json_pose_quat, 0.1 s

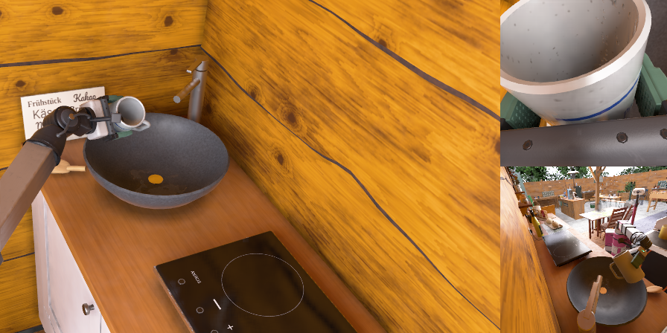R 1044 -94 217, 85 -48 -22, -47 -49 -73, 86. Camera -233 -610 1089, 81 9 -58, 23 -96 17
{"arm": {"position": [1.044, -0.094, 0.217], "rotation": [0.103, -0.605, 0.495, -0.615], "gripper": 0.086}}

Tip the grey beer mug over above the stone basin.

{"arm": {"position": [0.990, -0.112, 0.220], "rotation": [0.037, -0.623, 0.470, -0.624], "gripper": 0.076}}
